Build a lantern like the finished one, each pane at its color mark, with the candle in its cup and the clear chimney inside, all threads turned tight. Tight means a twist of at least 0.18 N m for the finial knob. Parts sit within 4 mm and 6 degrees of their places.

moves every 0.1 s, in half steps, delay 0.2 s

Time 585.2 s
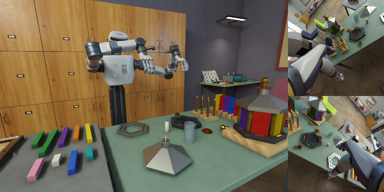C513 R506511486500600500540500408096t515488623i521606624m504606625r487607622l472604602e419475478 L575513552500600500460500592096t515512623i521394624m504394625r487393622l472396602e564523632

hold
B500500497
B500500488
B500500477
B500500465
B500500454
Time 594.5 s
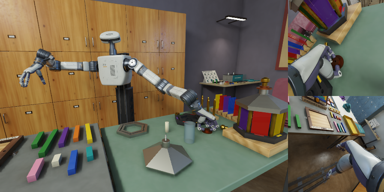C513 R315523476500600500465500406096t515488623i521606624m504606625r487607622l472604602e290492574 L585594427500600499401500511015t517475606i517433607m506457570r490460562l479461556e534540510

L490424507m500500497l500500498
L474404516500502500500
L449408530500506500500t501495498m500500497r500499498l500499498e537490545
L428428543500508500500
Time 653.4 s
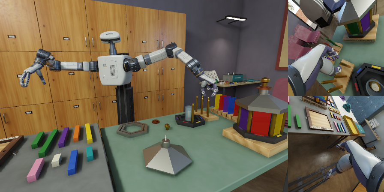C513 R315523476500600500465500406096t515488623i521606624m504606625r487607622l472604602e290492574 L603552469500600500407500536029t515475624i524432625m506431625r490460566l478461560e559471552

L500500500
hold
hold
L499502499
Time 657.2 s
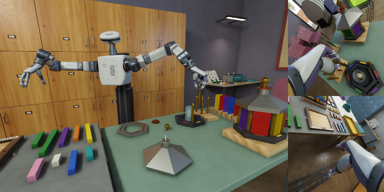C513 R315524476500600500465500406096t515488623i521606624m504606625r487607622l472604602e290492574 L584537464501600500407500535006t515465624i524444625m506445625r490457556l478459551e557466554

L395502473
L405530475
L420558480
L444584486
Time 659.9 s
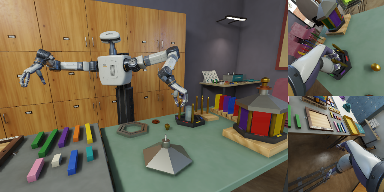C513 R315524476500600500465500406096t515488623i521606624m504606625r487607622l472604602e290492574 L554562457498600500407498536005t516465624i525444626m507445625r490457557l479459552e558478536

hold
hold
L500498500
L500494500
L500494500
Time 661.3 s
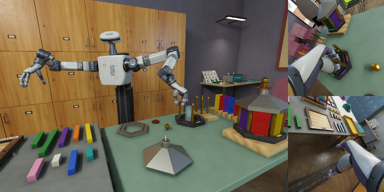C513 R315524476500600500465500406096t515488623i521606624m504606625r487607622l472604602e290492574 L554561457498600500407498536006t516465624i524444625m507445625r490458558l479459553e558477537

L501510501
L500510500
L500508500
L499506499
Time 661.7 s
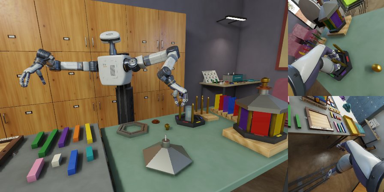C513 R315524476500600500465500406096t515488623i521606624m504606625r487607622l472604602e290492574 L554563457500600498407501536006t516465624i524444625m507445625r490458558l479459553e558477536

hold
L500500500
hold
hold
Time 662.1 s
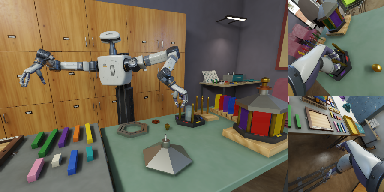C513 R315524476500600500465500406096t515488623i521606624m504606625r487607622l472604602e290492574 L554564457500600498407501536006t516465624i524444625m507445625r490458558l479459553e558478536

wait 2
L500508500
L500516500
hold
L500506500
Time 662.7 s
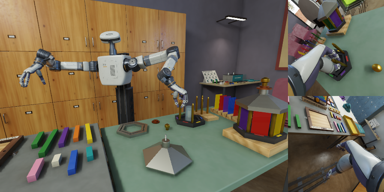C513 R315524476500600500465500406096t515488623i521606624m504606625r487607622l472604602e290492574 L554565457500600498407501536006t516465624i524444625m507445625r490458558l479459553e558478536

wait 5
L500500500t500497499i499502499m500501500
Lt500501500i500501500m500501500
Lt500502500i500498500m500498500
Lt500504500i500496500m500495500
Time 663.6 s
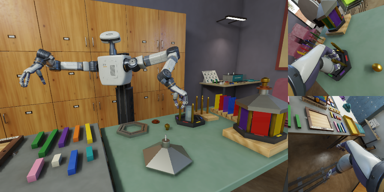C513 R315524476500600500465500406096t515488623i521606624m504606625r487607622l472604602e290492574 L554566457500600498407501536007t516466624i524443625m507445625r490458558l479459553e558479535

Lt500510500i501488500m500486500r500500502l500501501
Li500488500m500487500r500501504
Lt500505500i500492500m500492500r500501505l500501502
Li499498500r500501504
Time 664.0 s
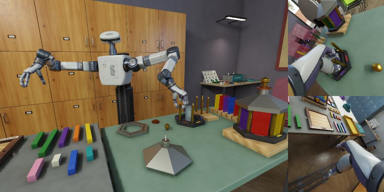C513 R315524476500600500465500406096t515488623i521606624m504606625r487607622l472604602e290492574 L554566457500600498407501536022t516473624i525436626m507436625r490458559l478459554e558479535

Lr500501503l500500502
Lt499500500r500500502
Lr500500502l500500502
hold
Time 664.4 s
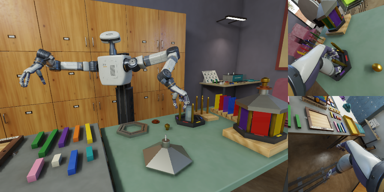C513 R315524476500600500465500406096t515488623i521606624m504606625r487607622l472604602e290492574 L554566457500600498407501536030t515476624i524431626m507431625r490459566l478460557e558479535

Ll500500502
hold
L500484500
L500456500
L504426502l501501501
L511404506500502500500e499464541
L533412519500506500500e498456558
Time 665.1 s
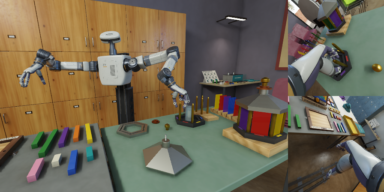C513 R315524476500600500465500406096t515488623i521606624m504606625r487607622l472604602e290492574 L554561457500600498407501536030t515476624i524431626m507431625r490459566l478460558e558476538

L562438533500508500500e493448568
L588470547500512500500
L601486552500512500500
L602492554501514499500
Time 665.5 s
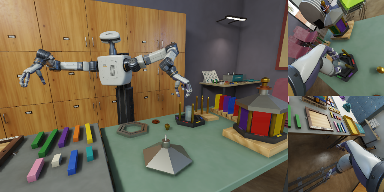C513 R315524476500600500465500406096t515488623i521606624m504606625r487607622l472604602e290492574 L562546461500600498408501539030t515476624i524431626m507431625r490459566l479461559e557466550

L601494552503514500500
L601496552503514500500
L603496552500512500500
L602496554500512500500
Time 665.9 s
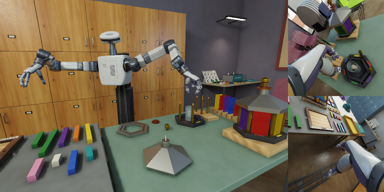C513 R315524476500600500465500406096t515488623i521606624m504606625r487607622l472604602e290492574 L582544472500600499412500548030t515476624i524431626m507431625r490459566l479461559e555461561

L602494554501514499500
L594506550501514499500
L580528541501512499500
L556546530
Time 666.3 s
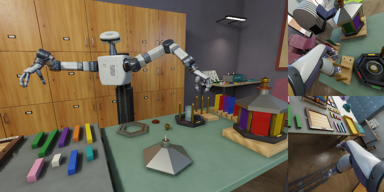C513 R315523476500600500465500406096t515488623i521606624m504606625r487607622l472604602e290492574 L601544482500600500417500555030t515476624i524431626m507431625r490459566l479461559e554461567

L529556514
L510546505
L500524500
L500506500
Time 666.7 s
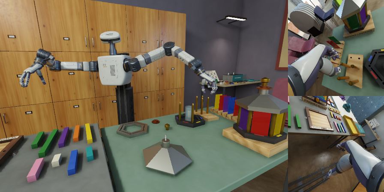C513 R315523476500600500465500406096t515488623i521606624m504606625r487607622l472604602e290492574 L611552487500600500419500559030t515476624i524431626m507431625r490459566l479461559e556466566

hold
L500500500500502500500
hold
hold
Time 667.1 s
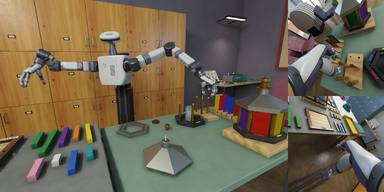C513 R315524476500600500465500406096t515488623i521606624m504606625r487607622l472604602e290492574 L611554487500600500419500559030t515476624i524431626m507431625r490459566l479461559e557466566

hold
L500512500t500496500i500506500m500505500
L500526500
L500538500t500496500i500506500m500505500
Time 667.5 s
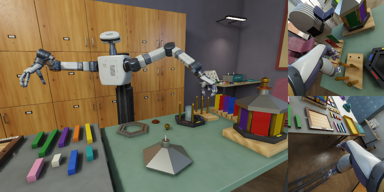C513 R315524476500600500465500406096t515488623i521606624m504606625r487607622l472604602e290492574 L611555487500600500420500559028t515475624i524432626m507432625r490459566l479461559e557467566

L503538500t500497500i500506500m500505500
L503536500t500497500i500506500m500505500
L501530501t500497500i500506500m500505500
L499518501t500496500i500506500m500505500
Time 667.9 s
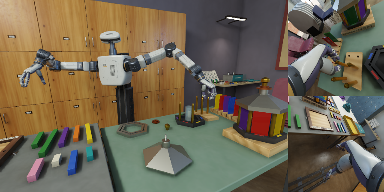C513 R315524476500600500465500406096t515488623i521606624m504606625r487607622l472604602e290492574 L611562487500600500420500559016t515470624i524441626m507439625r490459566l479461559e558469563

Lt500496500i500506500m500505500
L500500500t500496500i500506499m500505500
Lt500499500i499502499m500501500
Lt501494498i499503498m499502498r500500499l500500499
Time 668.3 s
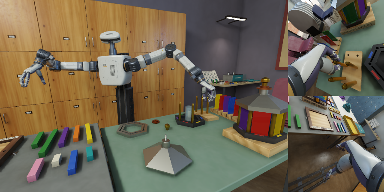C513 R315524476500600500465500406096t515488623i521606624m504606625r487607622l472604602e290492574 L611564488500600500420500559008t515468625i524447626m507444626r490459566l479461559e558470562

Lt501490497i499503499m499503498r500500497l500500497
Lt501491497l501500497
Lt500495499r500500497
Lr500500497l501499498
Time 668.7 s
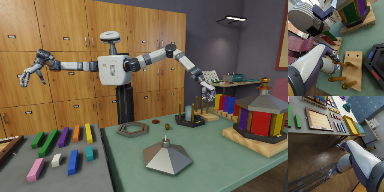C513 R315524476500600500465500406096t515488623i521606624m504606625r487607622l472604602e290492574 L611564488500600500420500559006t515466624i524447626m506444625r490460564l479461557e558470562

Ll500500498
Lr500500497l500500498
hold
hold
L500496500t501494498r500499499l500499499
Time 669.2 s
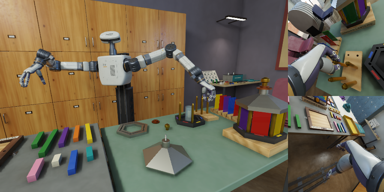C513 R315524476500600500465500406096t515488623i521606624m504606625r487607622l472604602e290492574 L611564488500600500420500559006t515467624i524448626m506444625r490460560l479460554e558470562

L500470500
L496444496
L481430476
L464436454
L446462428t501493498m500504498r499499499
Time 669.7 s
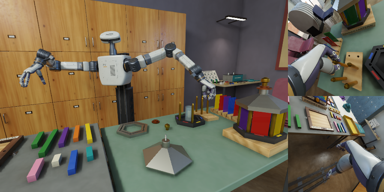C513 R315523476500600500465500406096t515488623i521606624m504606625r487607622l472604602e290492574 L611557487500600500419500559006t515466624i524448626m506444625r490459559l479460553e557467564

L437488412t501492498i499504498l500499499
L432504406r500499498
L432506406r500499498l500499498
L433508410r500499498
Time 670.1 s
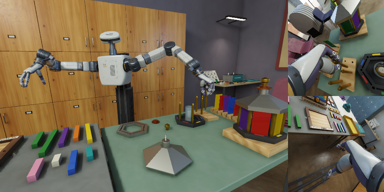C513 R315524476500600500465500406096t515488623i521606624m504606625r487607622l472604602e290492574 L601551473500600500420500559005t515466624i524448625m506444625r490458558l478459553e557467557

L441514419
L459530445
L482542474
L495534494
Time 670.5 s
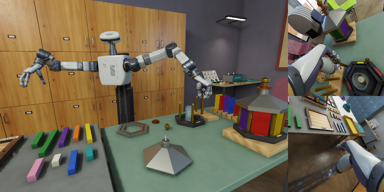C513 R315524476500600500465500406096t515488623i521606624m504606625r487607622l472604602e290492574 L588553456500600500420500559005t515466624i524448625m506444625r490457556l478458551e559473546

hold
hold
L500498500
hold
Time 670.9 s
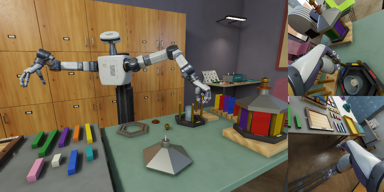C513 R315523476500600500465500406096t515488623i521606624m504606625r487607622l472604602e290492574 L587558454500600500420500559005t515466624i524448625m506444625r490457556l478458551e559475544

hold
hold
L502502496501500499500
L502502493502500496500
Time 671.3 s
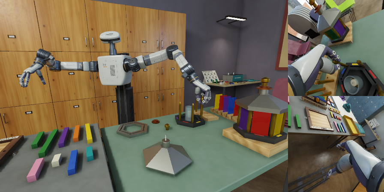C513 R315524476500600500465500406096t515488623i521606624m504606625r487607622l472604602e290492574 L587558454500600500420500559005t515466624i524448625m506444625r490457556l478458551e559475544

hold
L500502497
L500506500
L500510500
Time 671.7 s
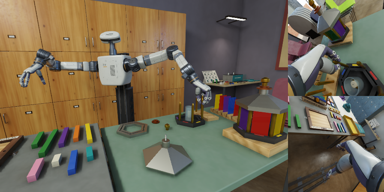C513 R315524476500600500465500406096t515488623i521606624m504606625r487607622l472604602e290492574 L587559453502600501420501560005t515466624i524448625m506444625r490457556l478458551e559475543

L500518500
L500524500
L500518500
hold
